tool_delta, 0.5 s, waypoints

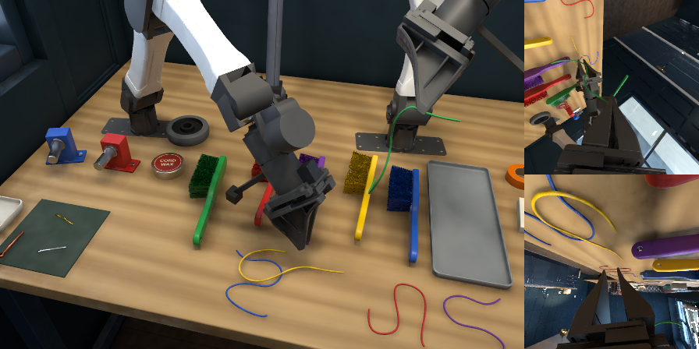R 63 567 499, 53 73 -44, 46 19 87, 19. L 217 325 522, -64 62 -45, -23 -71 -66, 0. Camera 1474, 0 65 76, 100 0 0

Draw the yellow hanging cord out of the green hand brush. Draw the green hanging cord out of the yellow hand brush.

R521481400522502528500 L448508549501497496500
